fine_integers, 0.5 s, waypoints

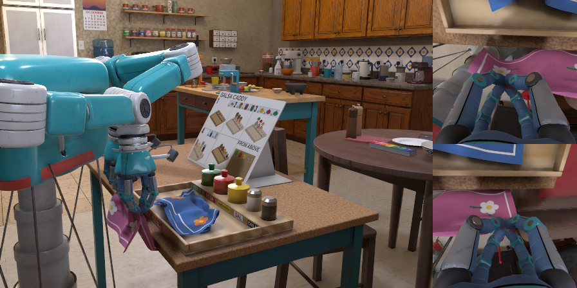R 394 -148 860, 11 -10 -99, 2 -99 10, 5, tips 0 -11 121, 8 0 120, 0 8 120, -6 0 119. L 284 -31 862, -12 11 -99, 99 2 -12, 3, tips 0 9 121, 8 0 120, 0 -8 120, -7 0 120. Base. Camera 787 -883 1183, -28 94 -21, 96 29 1
39377,-14752,85967,30373,342,1678,493,0,-1064,12099,817,0,12001,0,769,11976,-563,0,11891,28360,-3129,86196,-20910,-21203,27,309,0,853,12071,843,0,12050,0,-796,12022,-717,0,11962,0,0,0

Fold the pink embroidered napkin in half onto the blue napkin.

44867,-9299,85847,30378,341,1699,0,0,564,11042,-1459,0,10278,0,-1457,10274,1451,0,10373,33770,2300,86114,-20906,-21197,12,0,0,-700,11033,-1639,0,10212,0,1538,10243,1569,0,10260,-1,0,-2
